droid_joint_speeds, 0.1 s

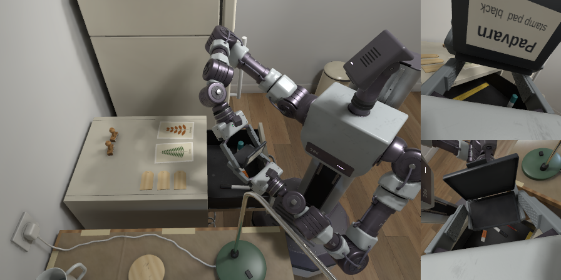R joints -14 112 34 127 -36 49 -95, 370 -193 939, 3 73 -68, 100 -3 1, 104. L joints 38 5 -40 121 -46 -9 -119, 370 -217 909, -3 -99 13, -100 3 0, 94. Torso joints 473. Camera 865 112 1664, -48 -45 -75, -69 72 0

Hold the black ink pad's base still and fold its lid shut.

[0.10, 0.11, 0.05, -0.05, -0.07, 0.12, 0.07, 0.00, 0.00, 0.00, 0.00, 0.00, 0.00, 0.00, 0.00, 0.19, 0.001]
